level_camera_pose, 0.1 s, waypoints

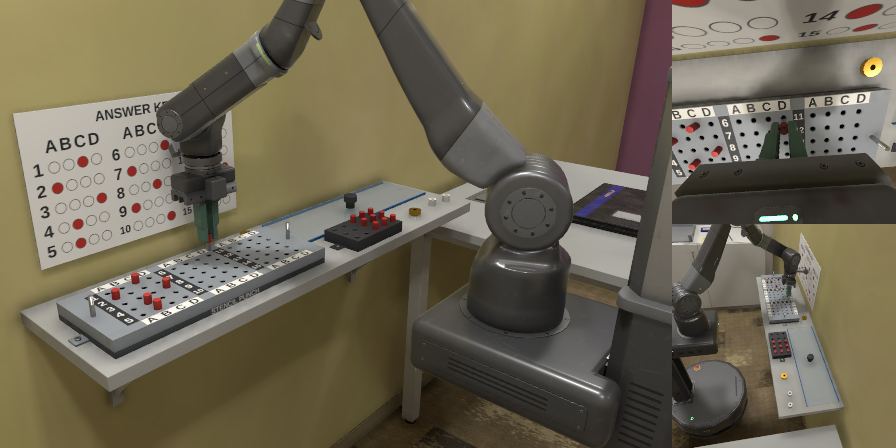R -234 421 1041, 0 100 0, 66 0 75, 11. Base. Camera 498, 0 36 93, 100 -1 0
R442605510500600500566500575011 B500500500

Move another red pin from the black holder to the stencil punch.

R442611510500600500565500576006 B500501500
